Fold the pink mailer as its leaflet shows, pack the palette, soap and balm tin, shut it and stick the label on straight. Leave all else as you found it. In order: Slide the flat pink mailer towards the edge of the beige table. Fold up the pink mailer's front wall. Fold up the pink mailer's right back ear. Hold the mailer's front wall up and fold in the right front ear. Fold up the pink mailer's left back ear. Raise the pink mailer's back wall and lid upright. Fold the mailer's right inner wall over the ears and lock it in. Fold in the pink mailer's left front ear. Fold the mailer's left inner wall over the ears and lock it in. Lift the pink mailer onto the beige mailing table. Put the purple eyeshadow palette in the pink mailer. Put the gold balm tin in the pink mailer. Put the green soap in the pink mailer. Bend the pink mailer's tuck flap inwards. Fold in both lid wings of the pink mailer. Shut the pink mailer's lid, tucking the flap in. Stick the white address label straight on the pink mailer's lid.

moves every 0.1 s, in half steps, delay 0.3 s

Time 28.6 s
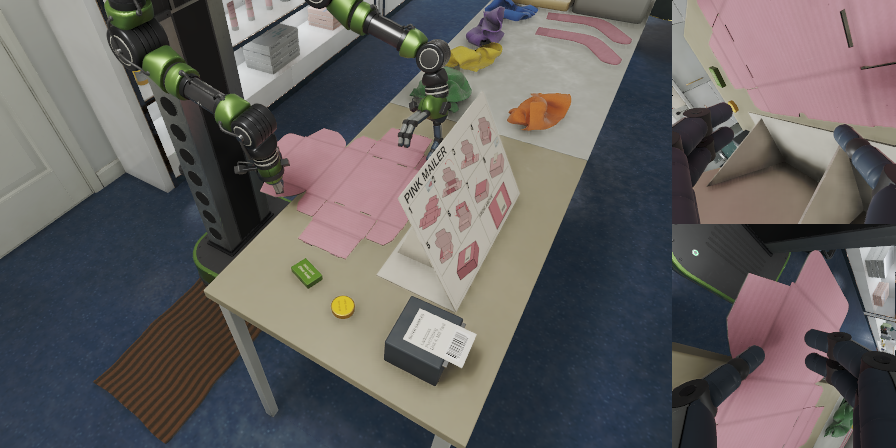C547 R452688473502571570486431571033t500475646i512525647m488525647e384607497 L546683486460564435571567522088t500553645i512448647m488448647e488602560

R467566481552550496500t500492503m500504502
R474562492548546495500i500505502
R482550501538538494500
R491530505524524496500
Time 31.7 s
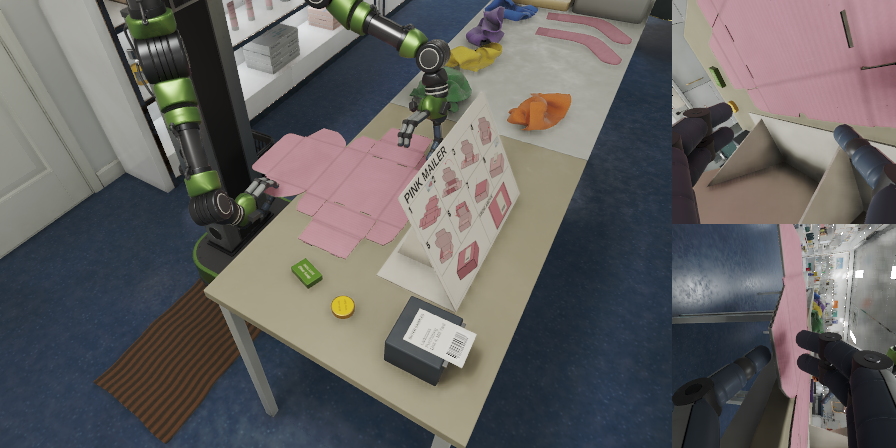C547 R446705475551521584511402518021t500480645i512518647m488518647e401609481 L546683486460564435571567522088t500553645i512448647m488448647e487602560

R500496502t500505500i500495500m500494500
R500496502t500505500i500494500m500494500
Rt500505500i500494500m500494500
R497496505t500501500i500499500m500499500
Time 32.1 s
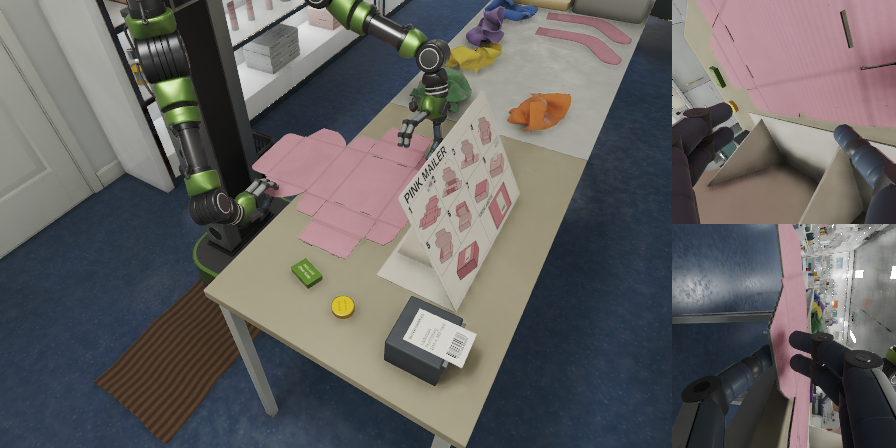C547 R446705475551521584511402518008t500486645i512512647m488511647e400609482 L546683486460564435571567522088t500553645i512448647m488448647e487602560

R484496515t500512494i500492496m500490495
R469498525500502500500t500523486i500483490m500481489
R457498533t500530479i500477486m500475485
R451500538500502500500t500529481
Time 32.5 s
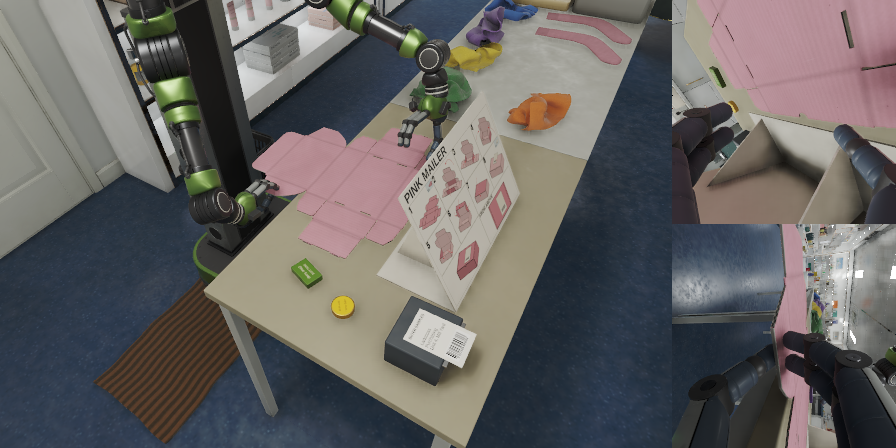C547 R446704475551521584511402518001t500489646i512507647m488507648e400609483 L546683486460564435571567522088t500553645i512448647m488448647e487602560

R451498536500502500500
R453500534500504500500
R467500521
R481500511
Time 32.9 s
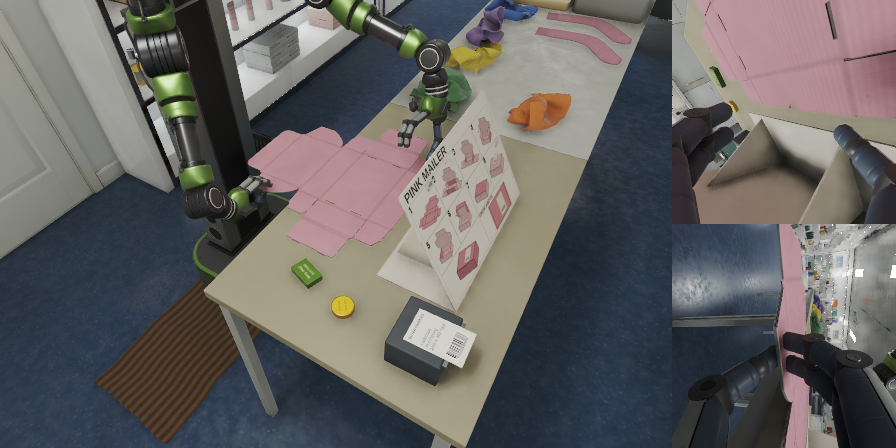C547 R440704480552521583511402517000t500492644i512506646m488506646e398609489 L546683486460564435571567522088t500553645i512448647m488448647e487602560

hold
hold
hold
R498500498500496500500
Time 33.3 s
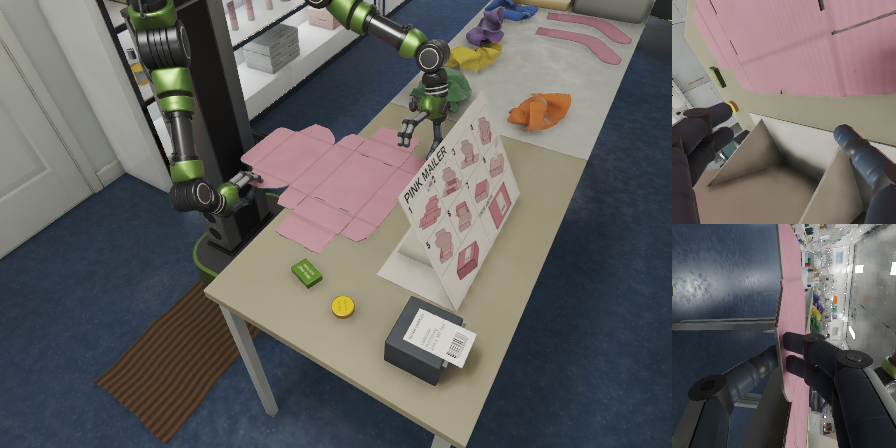C547 R434704484554520582511402517000t500492644i512506646m488506646e398608494 L546683486460564435571567522088t500553645i512448647m488448647e487602560

R497500496500492500500
R497500492500490502500
R495500493500490502500
hold
R498500498498496500500
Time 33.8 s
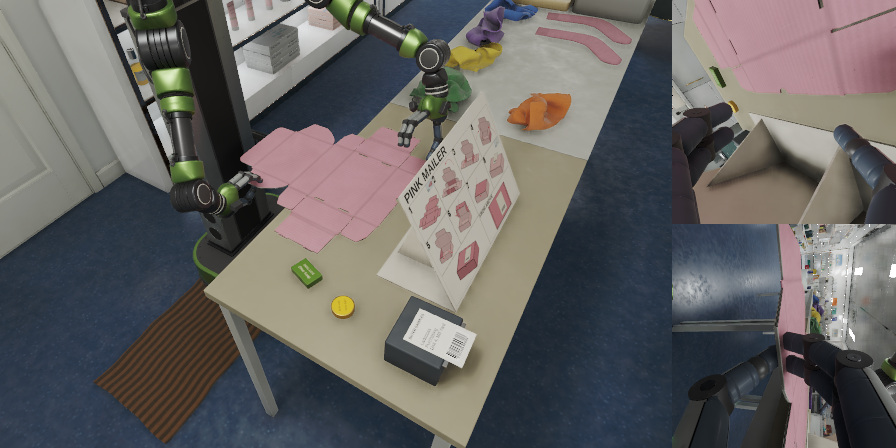C547 R434704484552520583510402517000t500492644i512506646m488506646e398608494 L546683486460564435571567522088t500553645i512448647m488448647e487602560

hold
hold
hold
Rt500515493i500488495m500487494
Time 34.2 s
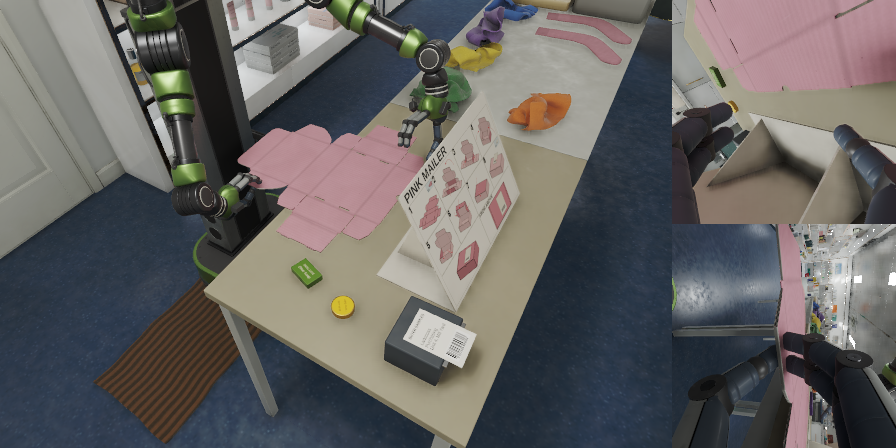C547 R433704482549520585510402517000t500492644i512506646m488506646e398608491 L546683486460564435571567522088t500553645i512448647m488448647e487602560

R498502502t500501500i500499500m500499500
Rt500499500i500501500m500501500
R498504502t500498500i500503500m500502500
R498504500t500497499i500504499m500503499
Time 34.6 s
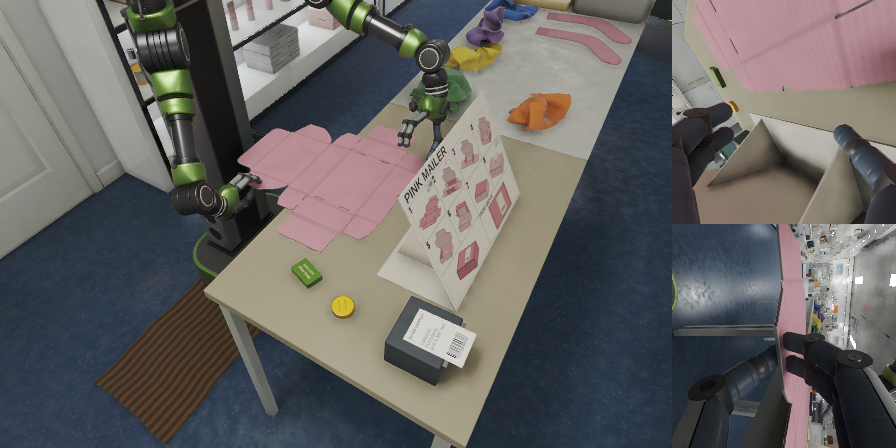C547 R433704482549521585510402518000t500492644i512506646m488506646e398608492 L546683486460564435571567522088t500553645i512448647m488448647e487602560

R498504498t500492500i500509500m500510500
R489502483t500481500i500517500m500519500
R479500467t500476501i500524501m500525501
R473498456t500473500i500527500m500527500
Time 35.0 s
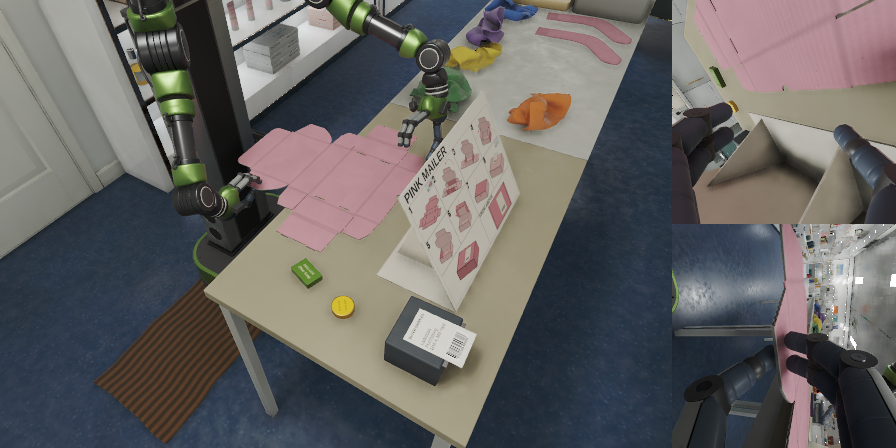C547 R433705483548521585510402518005t500488644i512510646m488509646e398608491 L546683486460564435571567522088t500553645i512448647m488448647e487602560

R472496452t500473500i500528500m500528500
R476482461t500473500i500529500m500528500
R481464471t500474500i500528500m500525500
R487442484t500479500i500525499m500524499
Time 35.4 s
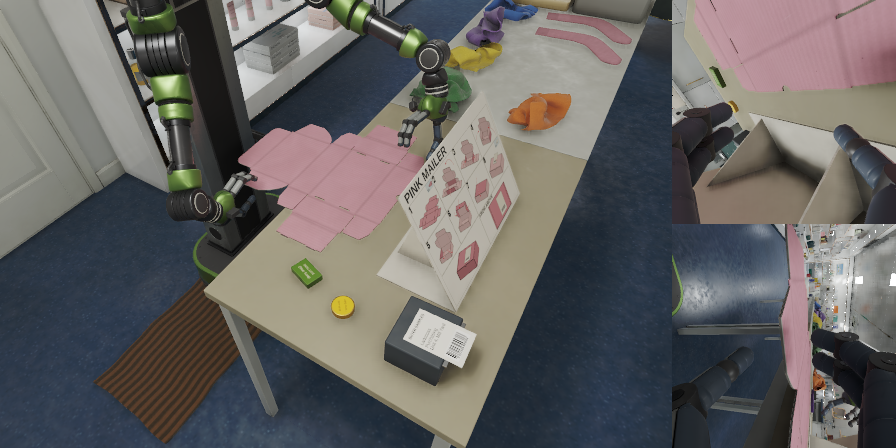C547 R430705477548521585510402518058t500460645i512536647m488536647e399609487 L546683486460564435571567522088t500553645i512448647m488448647e487602560

R497432492498496500500t500486500i500516499m500516499
R523440503486480500500
R552454510469464499500t500497500m500503500
R573468517457450497500
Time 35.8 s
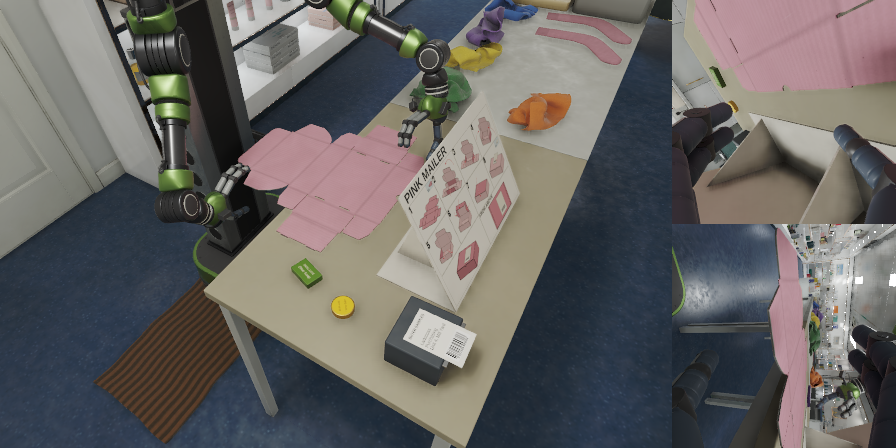C547 R427699472548521585511402519122t500430646i512569647m488568647e399609487 L546683486460564435571567522088t500553645i512448647m488448647e487602560

R582472520451446495500
R582476522451444495500
R581478524450446493500
R577482527450446492500
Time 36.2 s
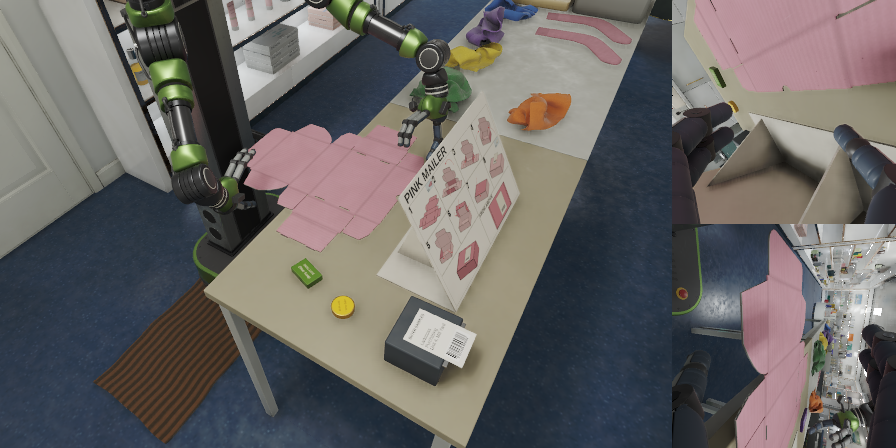C547 R437691474526540588503409541126t500425646i512574646m488574647e393607499 L546683486460564435571567522088t500553645i512448647m488448647e487602560

R575486529448448488500
R572490531447450484500
R568494534449450482500
R562498535448450480500
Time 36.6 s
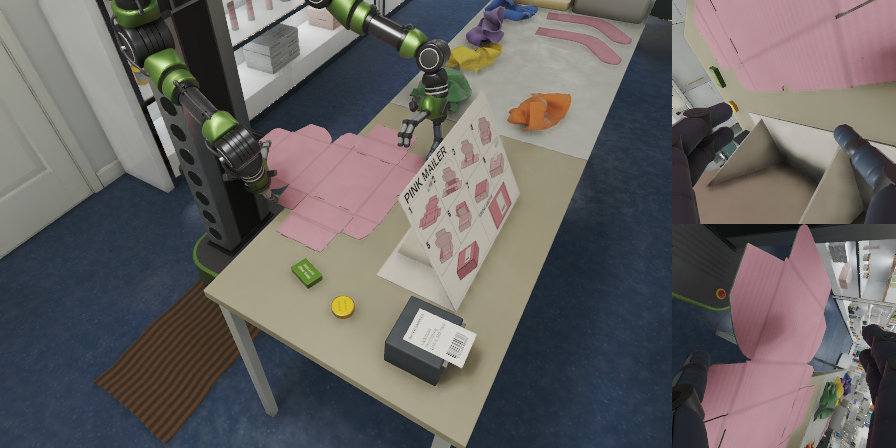C547 R448689477503561579486422561126t500425646i512574646m488574647e386607498 L546683486460564435571567522088t500553645i512448647m488448647e487602560

R560502535450450477500
R560506535450450475500
R560510535452450475500
R560512533454448475500
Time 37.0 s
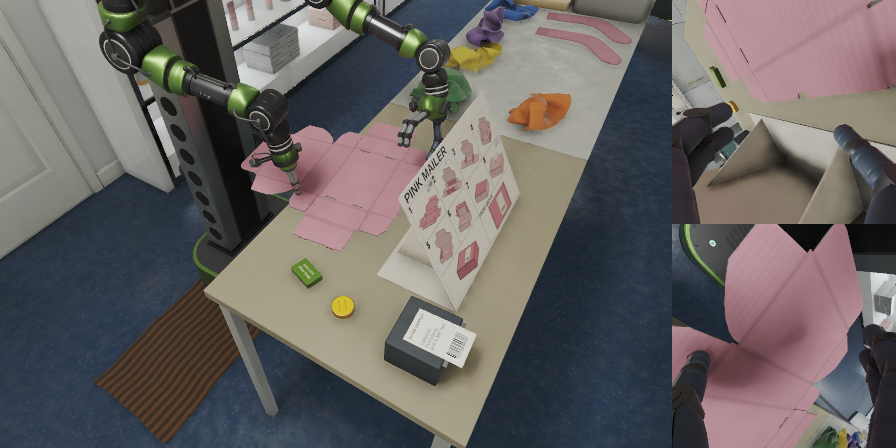C547 R461689482489585551455450574126t500425646i512574646m488574647e380606491 L546683486460564435571567522088t500553645i512448647m488448647e487602560

R558514534454448475500
R556516534454446475500
R554516532458450476500
R536512523471464484500
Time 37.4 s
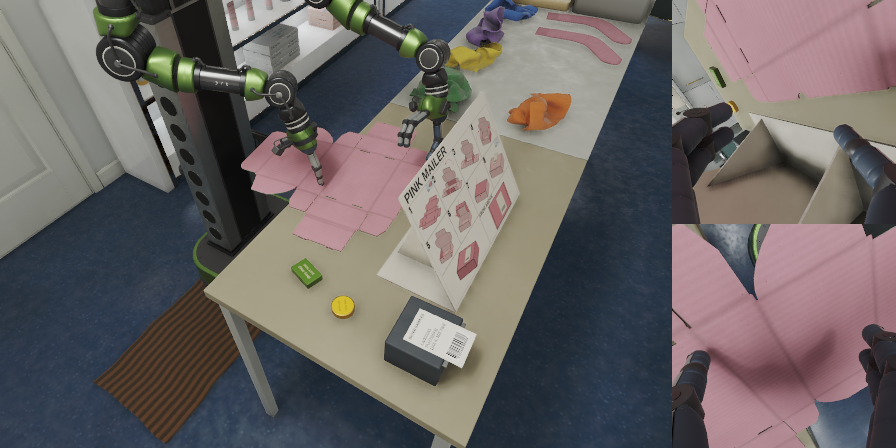C547 R470691487490596525431475568126t500425646i512574646m488574647e380607486 L546683486460564435571567522088t500553645i512448647m488448647e487602560

R518506511484482490500
R505500503495494497500
hold
hold
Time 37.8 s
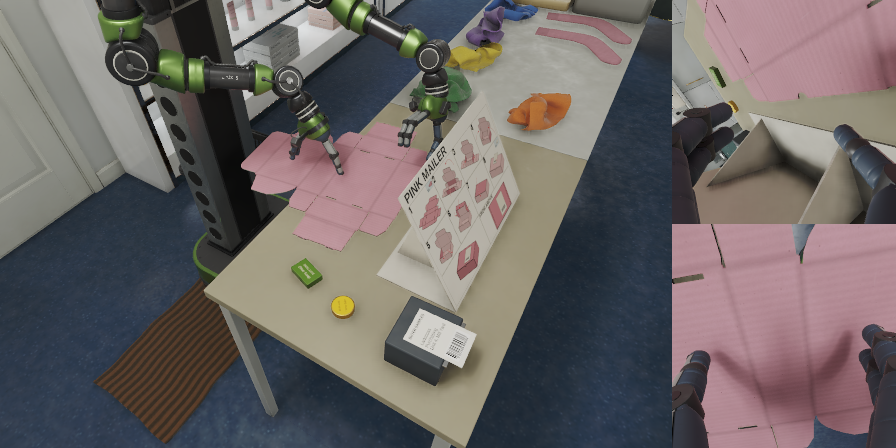C547 R478693491499600501413498550126t500425646i512574646m488574647e384607482 L546683486460564435571567522088t500553645i512448647m488448647e487602560

R514522500500490500500 L505502509500498500500
R530544497500482500500 L511506519500494500500
R532554499500480500500 L516510526500490500500
R520548499500488498500 L516510528500488500500
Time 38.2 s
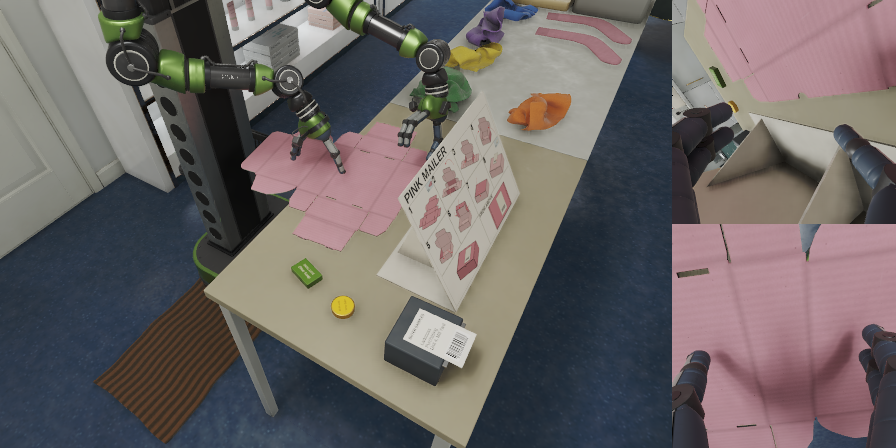C547 R479693491499600500413499549126t500425646i512574646m488574647e384607482 L546683486460564435571567522088t500553645i512448647m488448647e487602560

R504528501492494489500 L516512526500488498500
R496510503487498480500 L512512522500488498500
R490502504482500472500 L509518517
R491498505481500469500 L506524511
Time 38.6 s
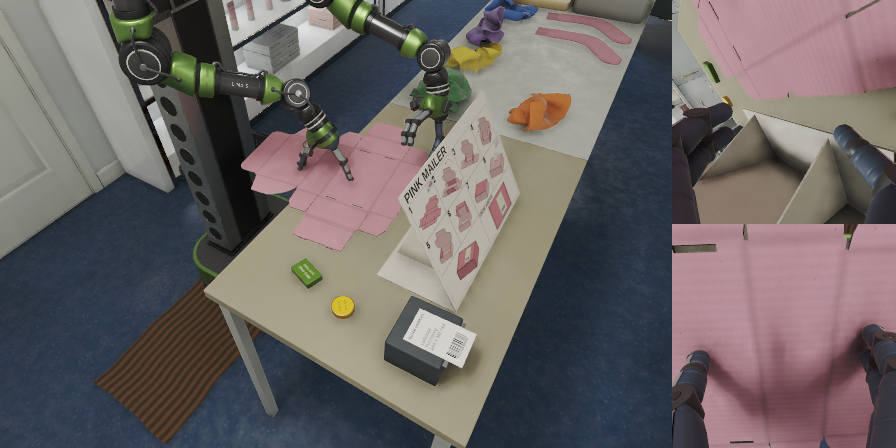C547 R483702491500600500408500540126t500425646i512574646m488574647e390608483 L549684490463564432569567526088t500553645i512448647m488448647e488603562

R491498505479500467500i500499501 L503528506
R491498505481500469500 L496530503
R494498503486500478500m500499501 L486520500506510499500
L474512500510522498500
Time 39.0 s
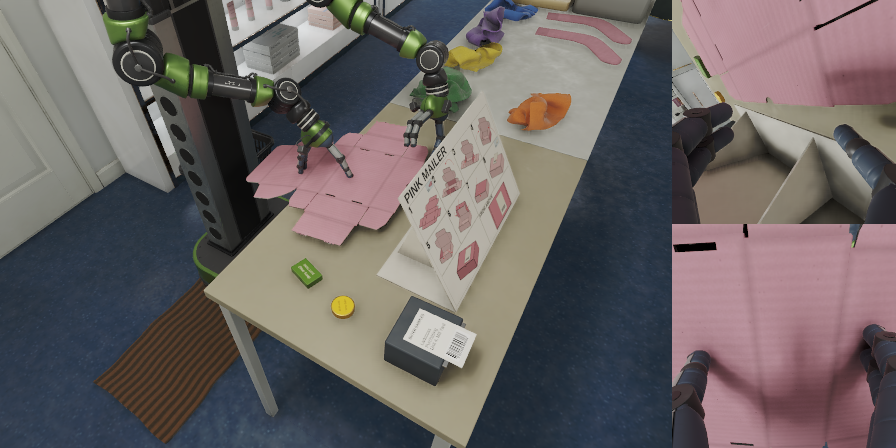C547 R483702491517598488410520539126t500425646i512574646m488575646e386608481 L550688493467564431568567529088t500553645i512448647m488448647e489602562

R498500500497500494500t500500499m500498500 L465504499514532498500
L461502498516534496500
L463498498516534496500
Ri500499500 L463498496516536496500
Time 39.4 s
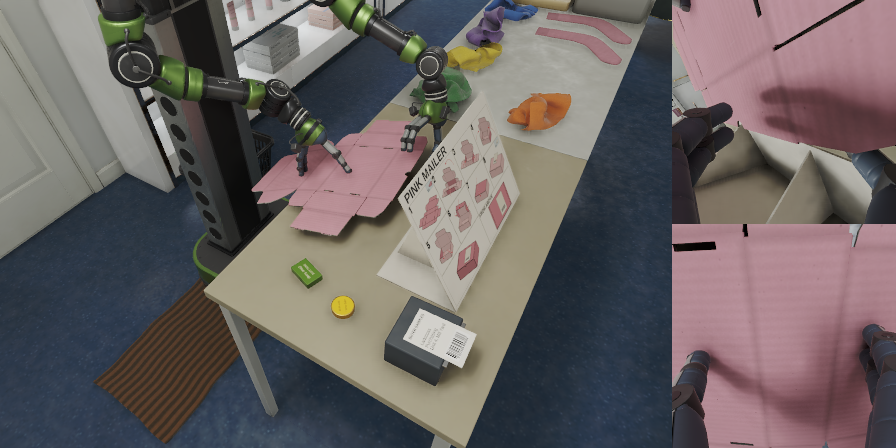C547 R482701491526595483412530538126t500425646i512574647m488575647e385607479 L548691493462566436571566526088t500553645i512448647m488448647e490602561

L461500498516536498500
R500502500500500500500t500501501m500499501 L463500498514534496500
R502504498505500509500 L474500500510524498500
R503504495513500520500 L484498500
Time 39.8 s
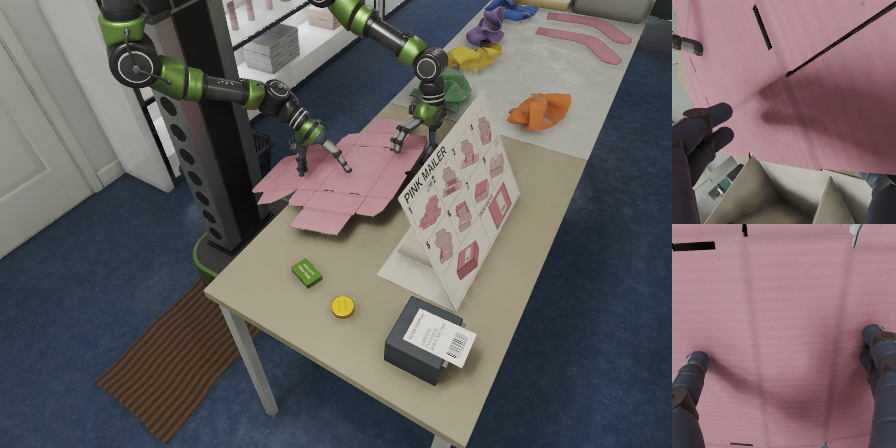C547 R482701491526595483413531537126t500424645i512574647m488574646e385607479 L542692493452573451577562517088t500553645i512448647m488448647e489601559

R505506495518500528500i500498501m500498501
R505510495521500529500
R505514495521500531500
R505516495521500529500t500502501
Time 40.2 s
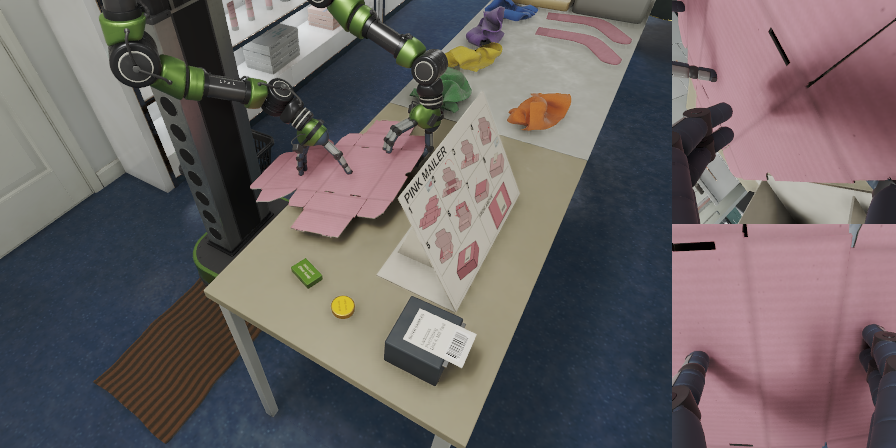C547 R483701491520597487411523539126t500424645i512574646m488574646e386608480 L537692493447576462579560510089t500554645i512448647m488448647e489601557

R504516497516500522500 Lt500498500
hold
hold
R498514500503500508500t500502501
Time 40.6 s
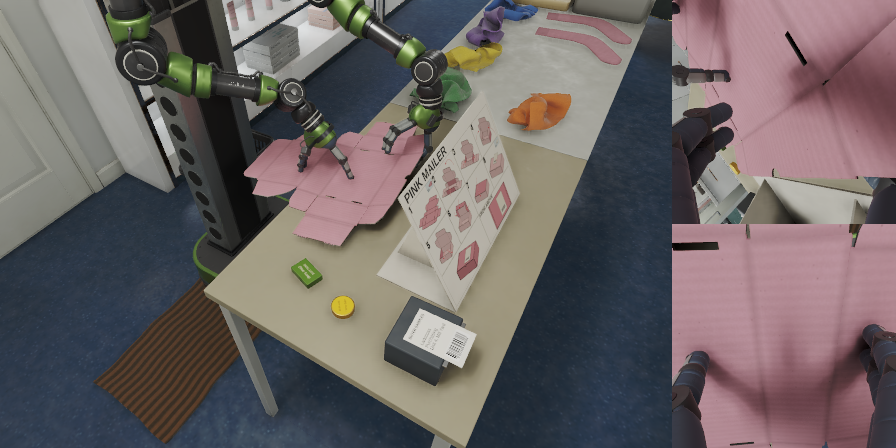C547 R483702491504600498409505540126t500424645i512575646m488575646e389608483 L537692493446575462579561510090t500554645i512448647m488448647e490601556

Rm500497501 Lt500497501
Ri500497501
hold
Rt500503502m500497502 L498498500501500496500t500497500
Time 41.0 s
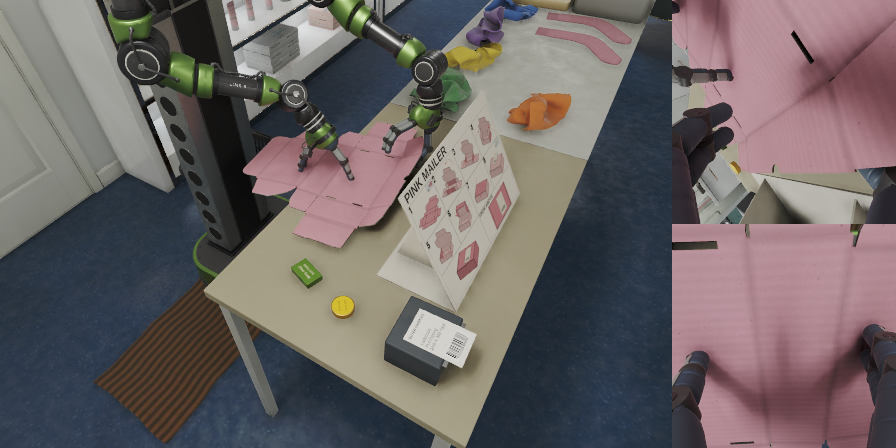C547 R484702491503600499408503540126t500424645i512575646m488575646e390608483 L537692493446575461578561510089t500554645i512448647m488448647e490601556

L490498500500508484500
L478494501496516472500t500497500
L466484503494526464500
Ri500497502m500496501 L457476507496532464500
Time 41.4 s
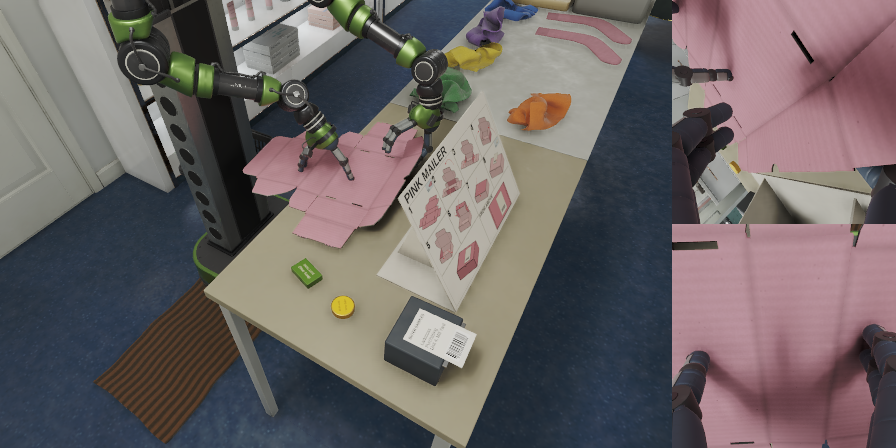C547 R484702491503600499408503540126t500425645i512575646m488575647e390608483 L537692493447575462579561510089t500553646i512448647m488448647e490601556

Ri500496502 L451474512499536466500
L448478514497538466500
R496512501t500503501 L446484518495538468500t500496500
L446490520493536469500
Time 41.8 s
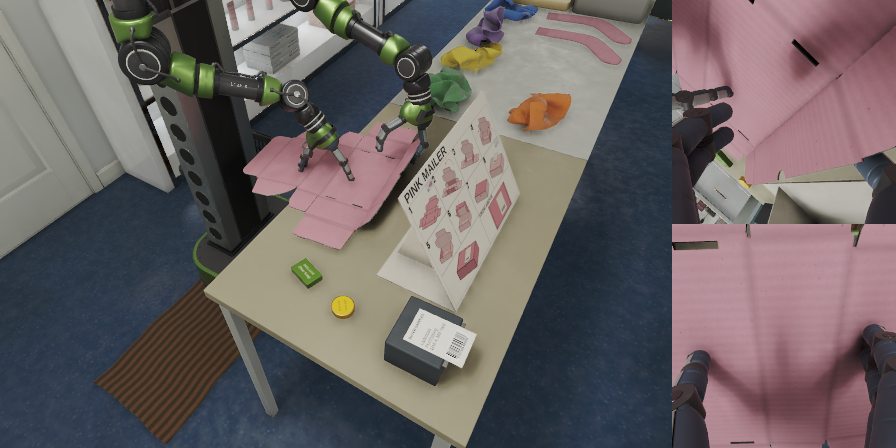C547 R484702491502600499409502540126t500425646i512575647m488574647e391608483 L531689494458585468590543494089t500554645i512448647m488448647e476606564

L445500523493534471500
Rt500503501 L445508525491534471500t500494501
L445516523490534473500t500493501
Ri500496501m500496501 L449522522490532475500t500492501
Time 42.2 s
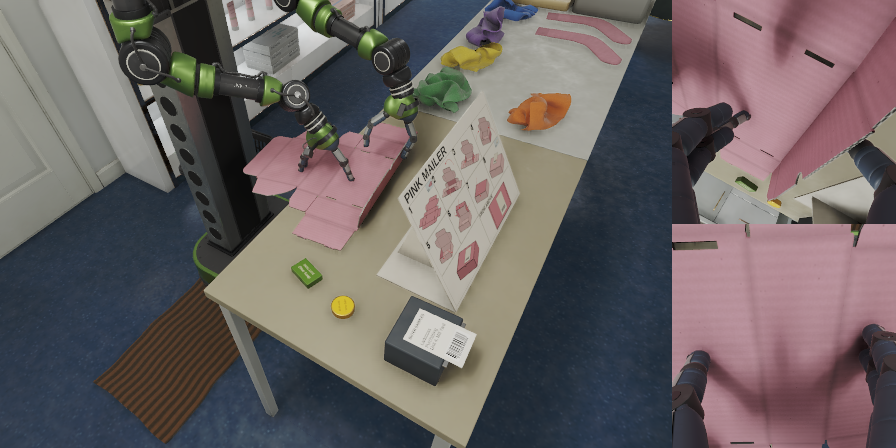C547 R484702491502600500409502540126t500425646i512574647m488574647e391608483 L524688497466590473593528476091t500556645i512448647m488448647e467608571

L458522519493524483500
Ri500496501 L470520515t500491501
L477516510
L481514509t500491501
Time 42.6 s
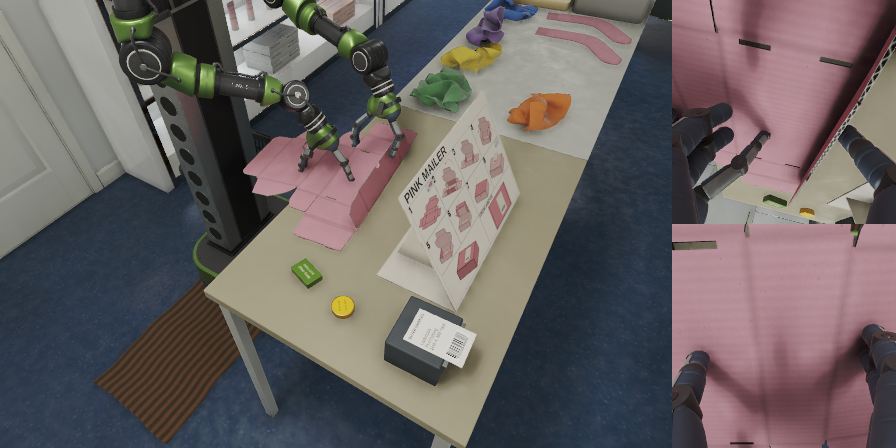C547 R484702491501600500409501540126t500424645i512574647m488574646e391608483 L516690500477594473589510456091t500555645i512448647m488448647e456609581

Rt500504501 L485512506
hold
Rt500504502 Lt500492501
hold
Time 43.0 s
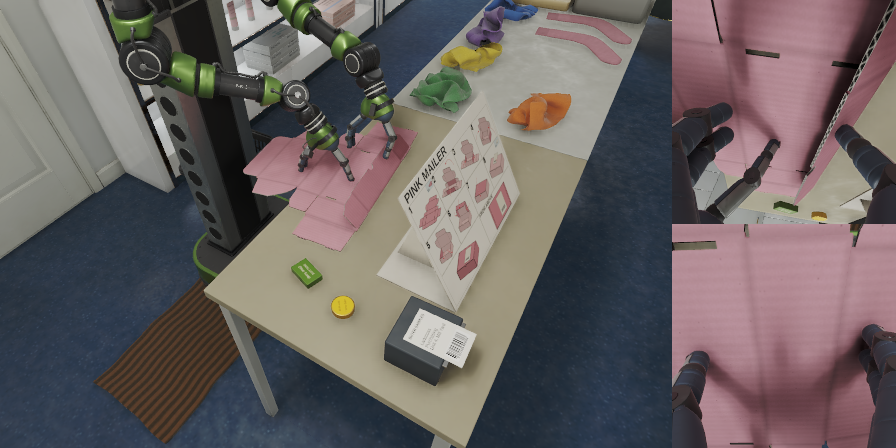C547 R484702491501600500409501540126t500424645i512574646m488574646e391608483 L514692502478594473589508454089t500554646i512448647m488448647e454608583

L492504503t500491501
Rt500505502 L496502501501500504500t500496500i500504500m500504500
Ri500496502m500497502 L517490491504490512500t500499500i500512500m500512500
L540476482509478521500t500499500i500512500m500512500
L557472475512468526500t500499500i500512500m500512500
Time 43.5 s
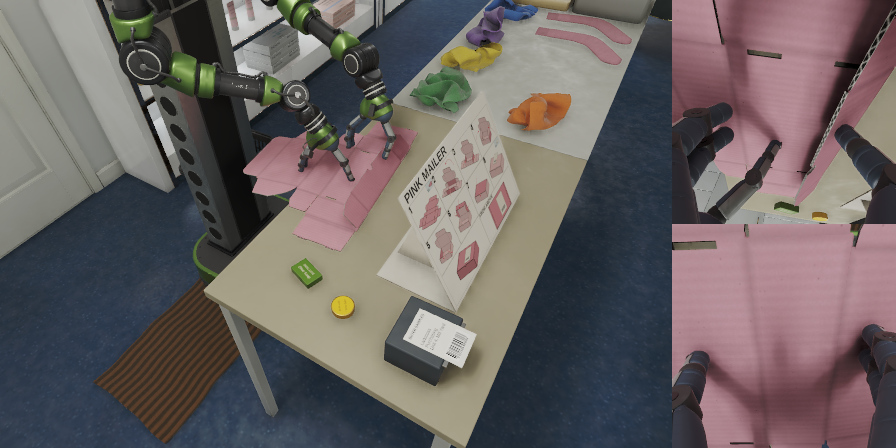C547 R484702491501600500409501540126t500424645i512574646m488574646e391608483 L513692502478594473589508454089t500554646i512448647m488448647e454608583

L559478475511464529500t500498500i500499500m500499500
Rt500505502 L555490477509464531500t500493501i500501500m500501500
L554498480509464531500
L552506480507466531500t500491500i500505500m500505500
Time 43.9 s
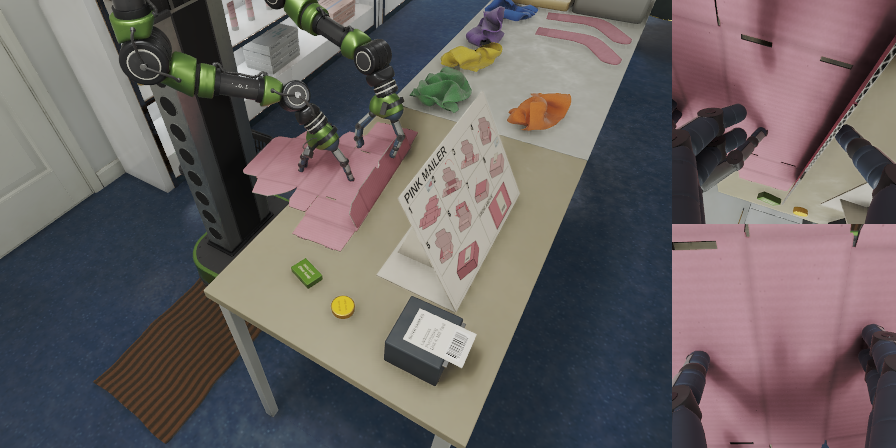C547 R484702491501600500409501540126t500425645i512574647m488574647e391608483 L521688498470592473593521469076t500554645i512461647m488461647e462609575

L550506484506464527500t500492499i500506499m500506499
L555480500503462520500t500491499i500507499m500507499
L554450522504458512500t500490499i500508499m500508499
Rm500496500 L532428550505448509500t500490499i500509499m500509499
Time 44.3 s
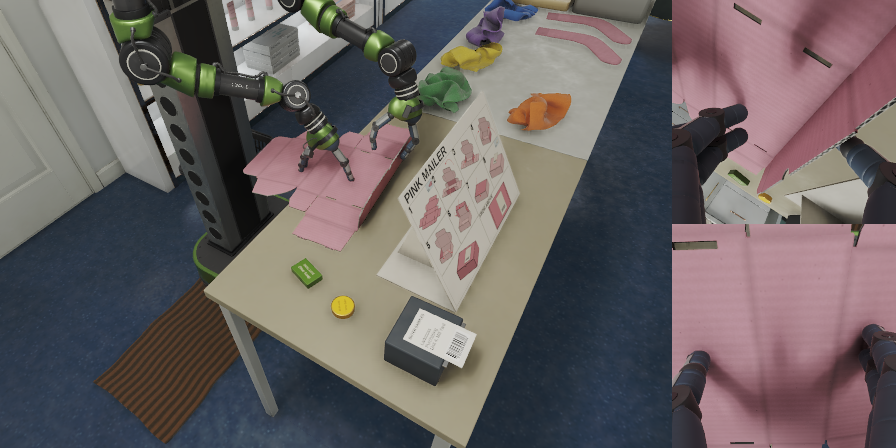C547 R484702491501600500409501540126t500425645i512574647m488574647e391608483 L528688495460587470592537487068t500546646i512462647m488462647e470607568

L499430573508438515500t500500501i500500501m500500501
Rm500496501 L464456584508432523500t500490499i500505500m500505500
Ri500495501 L443490588507432531500t500499501i500496501m500496501
L429520590507432535500t500499500
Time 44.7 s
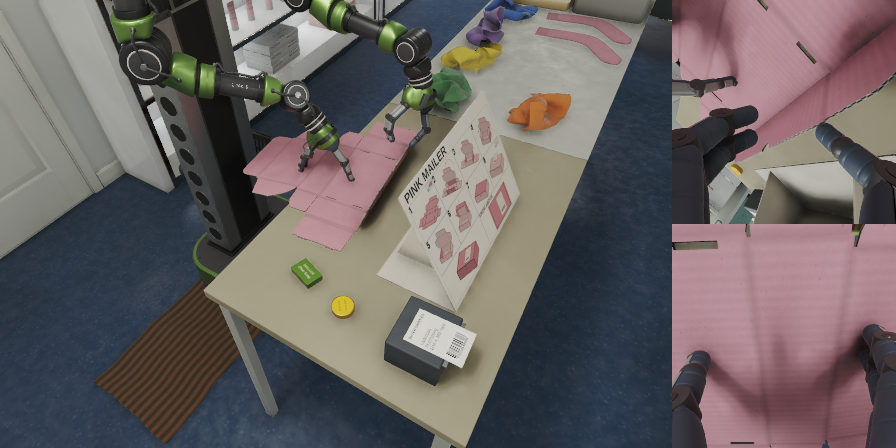C547 R484702491501600500409501540126t500425645i512574647m488573646e391608483 L536679500463584460587546517048t500535645i512471646m488471646e472607569

L423536589508434537500
Ri500495502m500498501 L422544587506434538500
Rt500505503 L422548587506434538500
L422548587506434538500
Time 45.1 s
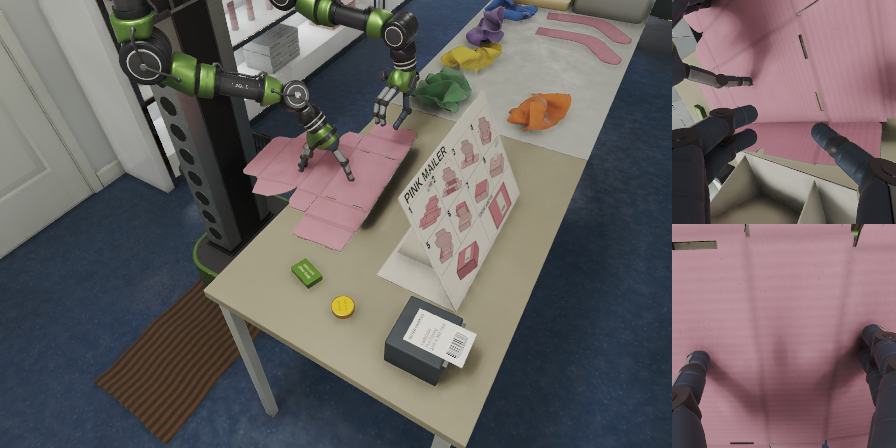C547 R484702491501600500409501540126t500425645i512574646m488573647e391608483 L527679513466580450567558546048t500533645i512468646m488468646e463609575

L422548587506434538500
Rt500505502i500496502 L427544580506438536500
L438544568505446532500
Rm500499501 L458552545505464521500
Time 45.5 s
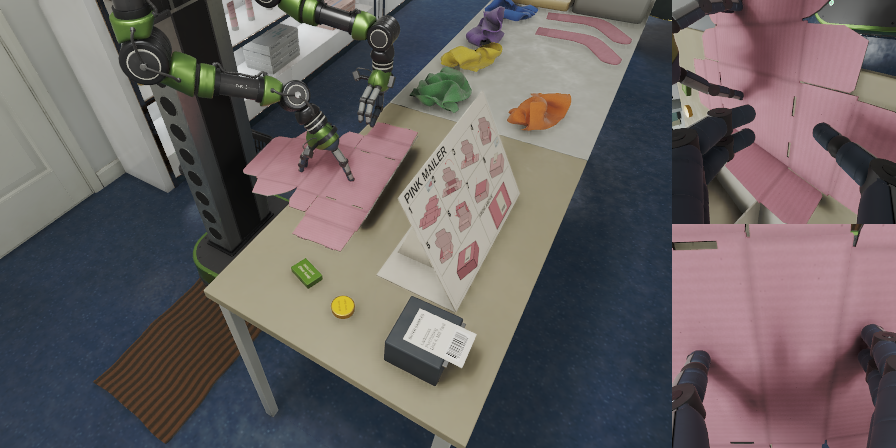C547 R484702491502600500409501540126t500425646i512573647m488573647e391608483 L512687530471574439525567570050t500534645i512467647m488467647e448608582

L479562519
L490566500
L494558489
Rt500505501 L496538490
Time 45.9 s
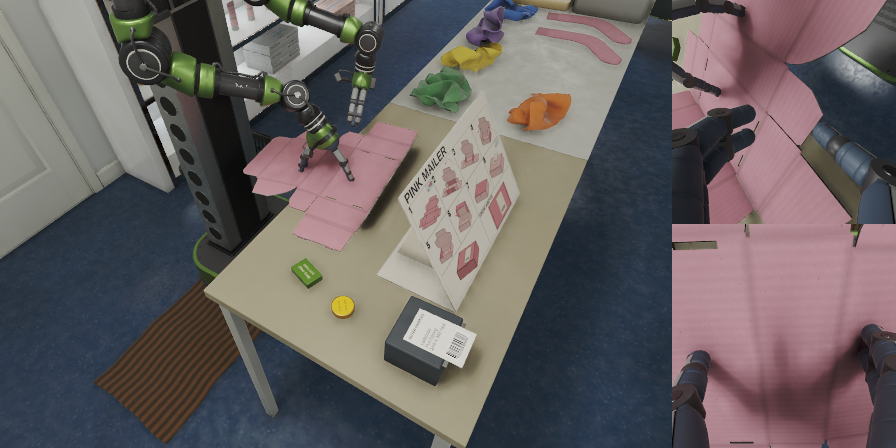C547 R484702491501600500409501540126t500425646i512574647m488573647e391608483 L504695539477571434498567574050t500534645i512467647m488467647e442607583

Ri500496501m500499500
hold
hold
hold
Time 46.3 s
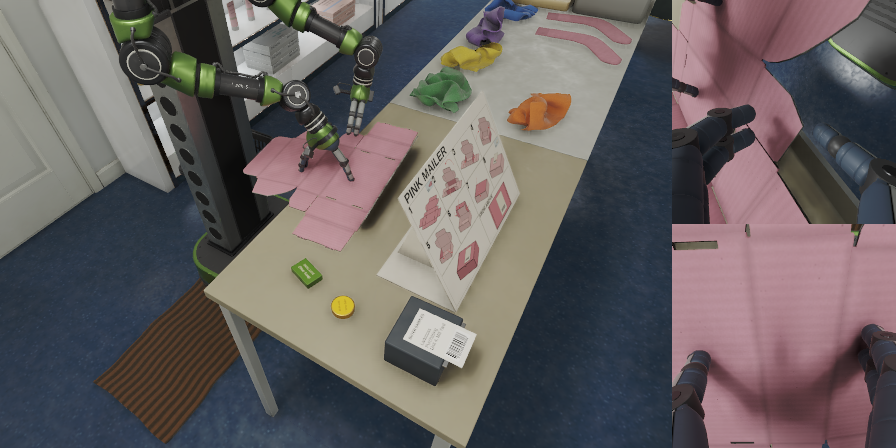C547 R484702491501600500409501540126t500425646i512574647m488574647e391608483 L503704537477572434497567574050t500534645i512467647m488467647e446608582

L488496478
L477490459
Ri500497502 L477472455
Rt500505503 L483452468
L490438477
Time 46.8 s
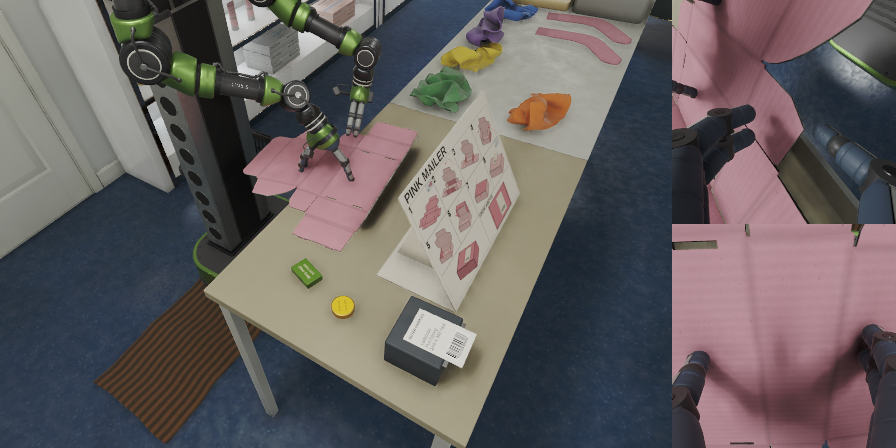C547 R484702491501600500409501540126t500425645i512574646m488574647e391608483 L502703535477572434497567574050t500534645i512467647m488467647e445608583

Rm500499500 L492432477
L485438468498500500500
L479446457
Ri500497501 L471464446t500498500
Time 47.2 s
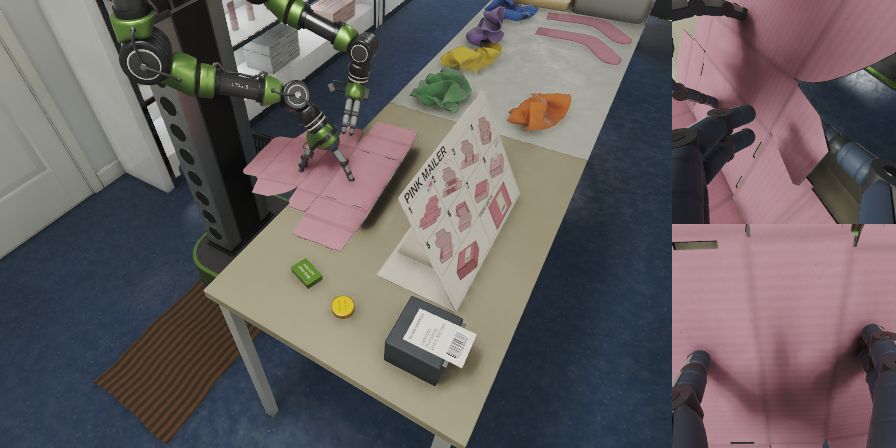C547 R484702491501600500409501540126t500425646i512574647m488574647e391608483 L499694530477572435497567575051t500535645i512467647m488467647e442607586

Rm500500501 L467480440
L464498439t500497500
L466512438
Rt500505501i500497500 L469530444
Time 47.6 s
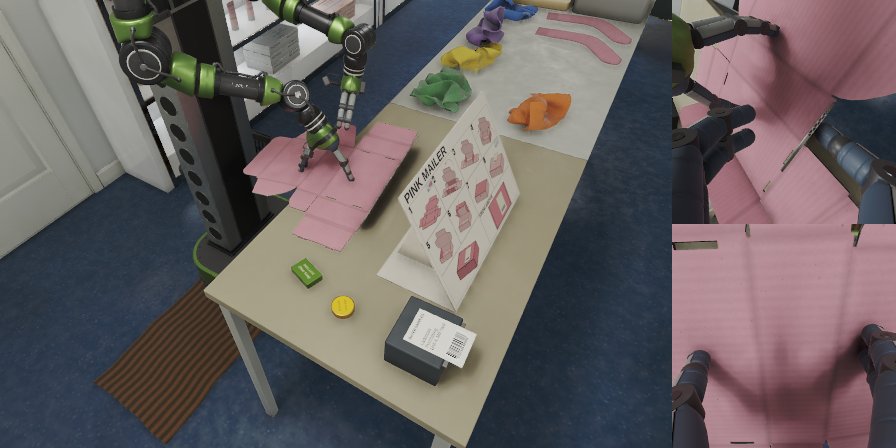C547 R484702491501600500409501540126t500425646i512574647m488574646e391608483 L496687523477572434497567574052t500536646i512467647m488467647e440606589

L474542451t500498500
L483540466
Rm500499500
L503494506
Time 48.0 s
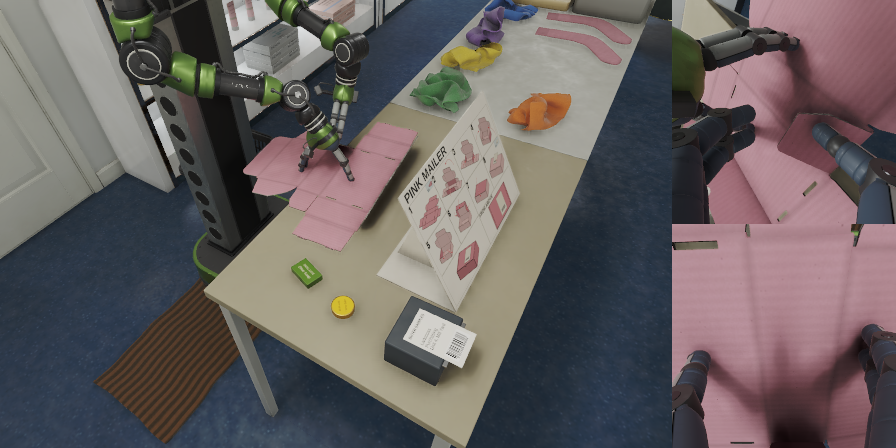C547 R484702491501600500409501540126t500425645i512574647m488574647e391608483 L490690513477572434497567574049t500533646i512467647m488467647e444607591

L512466526
Rm500499500 L523454547t500501500
R494508501i500497502 L529458558
R494494501t500504503 L536470563t500502500
